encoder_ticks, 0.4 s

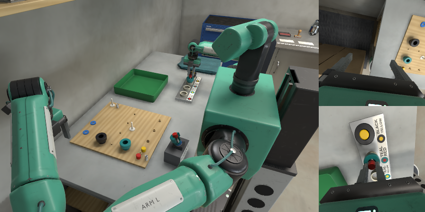R joints 101 107 -100 106 -93 92 -87, 346 -661 100, -1 0 -100, -100 6 1, 21. L joints 104 57 -84 99 -80 106 -136, 571 339 278, 1 0 -100, 0 -100 0, 110. Torso joints 542. Camera 118 619 767, 27 -75 -60, -94 -35 2
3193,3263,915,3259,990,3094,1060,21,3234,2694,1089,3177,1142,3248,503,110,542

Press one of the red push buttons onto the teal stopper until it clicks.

3177,3262,894,3257,985,3058,1060,10,3234,2693,1088,3176,1141,3248,503,110,542
